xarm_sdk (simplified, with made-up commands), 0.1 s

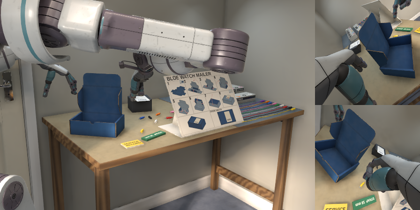R 559 -281 173, -1 0 -100, 91 40 -1, 0, tips 44 96 117, 40 136 150, 7 50 80. L 644 151 170, -1 0 -100, -68 73 0, 119, tips 22 13 152, 30 -130 154, 6 -126 155. Base. Camera -807 -721 557, 93 24 -26, 25 -97 1
right.set_servo_cartesian([558.7, -280.9, 173.3, -179.7, -0.1, 113.8])
right.set_gripper_position(0)
right.move_thumb(44.3, 95.8, 117.4)
right.move_index(39.9, 136.3, 149.6)
right.move_middle(7.4, 49.9, 80.5)
left.set_servo_cartesian([643.8, 151.2, 170.0, 179.8, -0.2, -136.8])
left.set_gripper_position(850)
left.move_thumb(21.7, 12.7, 152.2)
left.move_index(29.9, -129.5, 153.6)
left.move_middle(6.0, -125.9, 155.0)
base.move(0.0, 0.0, 0.0)

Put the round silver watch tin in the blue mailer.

right.set_servo_cartesian([558.5, -281.0, 173.3, -179.7, -0.1, 113.8])
right.move_thumb(44.3, 95.7, 117.4)
right.move_index(39.9, 136.1, 149.7)
right.move_middle(7.4, 49.9, 80.4)
left.set_servo_cartesian([647.0, 149.7, 170.1, 179.8, -0.2, -135.5])
left.set_gripper_position(823)
left.move_thumb(21.3, 7.6, 152.7)
left.move_index(29.9, -127.5, 154.2)
left.move_middle(6.0, -122.4, 154.0)
base.move(-0.1, -0.1, 0.0)
